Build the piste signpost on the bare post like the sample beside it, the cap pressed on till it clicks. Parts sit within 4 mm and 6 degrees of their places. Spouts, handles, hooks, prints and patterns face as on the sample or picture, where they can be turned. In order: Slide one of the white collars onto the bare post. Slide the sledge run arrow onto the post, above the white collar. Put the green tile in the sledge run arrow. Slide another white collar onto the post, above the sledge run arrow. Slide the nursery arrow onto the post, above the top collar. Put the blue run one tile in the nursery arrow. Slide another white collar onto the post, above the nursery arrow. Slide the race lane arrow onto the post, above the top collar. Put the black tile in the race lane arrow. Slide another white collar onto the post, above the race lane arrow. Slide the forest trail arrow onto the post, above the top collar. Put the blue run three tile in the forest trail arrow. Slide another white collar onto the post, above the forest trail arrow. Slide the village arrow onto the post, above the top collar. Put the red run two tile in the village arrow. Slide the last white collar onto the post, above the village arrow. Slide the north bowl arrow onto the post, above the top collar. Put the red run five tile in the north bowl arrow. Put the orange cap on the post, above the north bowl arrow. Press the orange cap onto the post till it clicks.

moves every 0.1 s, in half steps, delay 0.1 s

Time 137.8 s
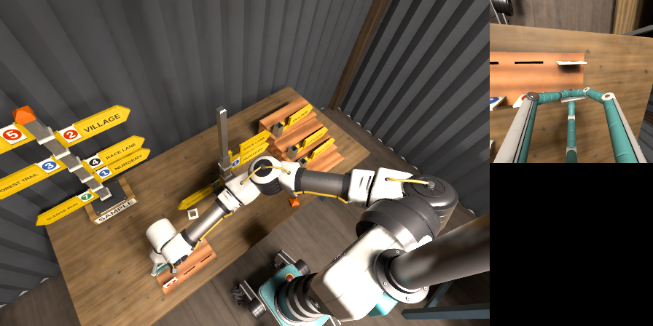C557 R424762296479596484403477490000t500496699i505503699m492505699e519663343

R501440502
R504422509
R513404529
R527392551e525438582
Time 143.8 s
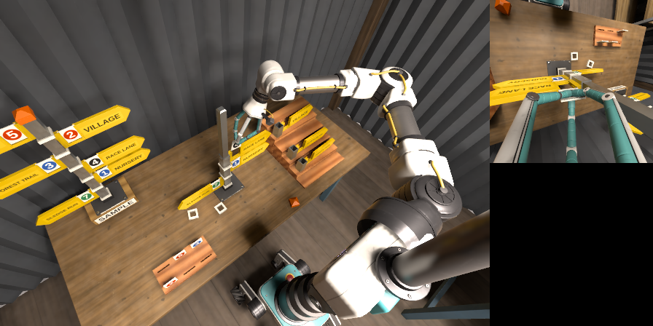C557 R496697400467592480406466494000t500496699i505503699m492505699e610627403

R492510492
R496510493504500495500
R497512495
R497514495
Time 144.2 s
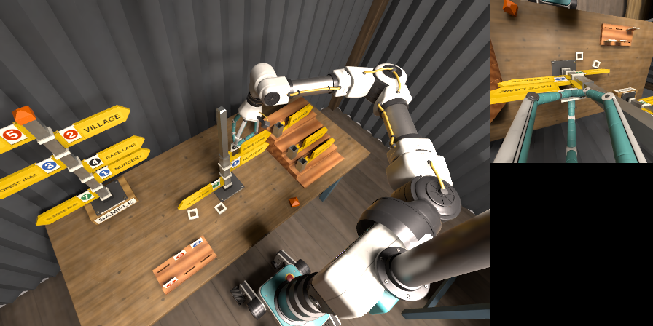C557 R495699400473595484405471492000t500496699i505503699m492505699e606626403

R497514495
R499514496
R499514498
R501514498
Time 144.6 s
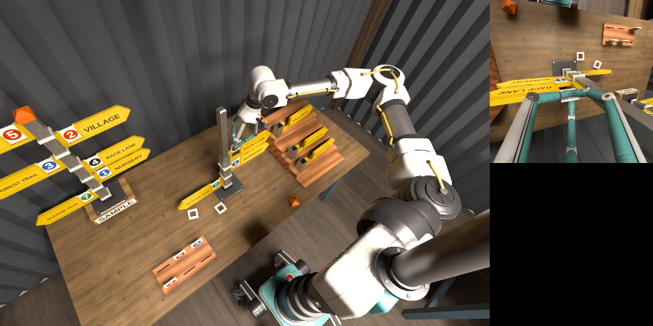C557 R495702400473595484404472492000t500496699i505503699m492505699e606627403

R499514498
R499514496
R499514496
R499514496
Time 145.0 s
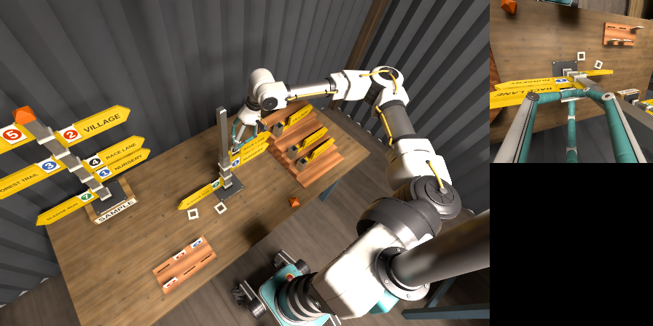C557 R495704400473595484404472492000t500496699i505503699m492505699e606629403

R499514496
R501514496
R501512496
R501514498
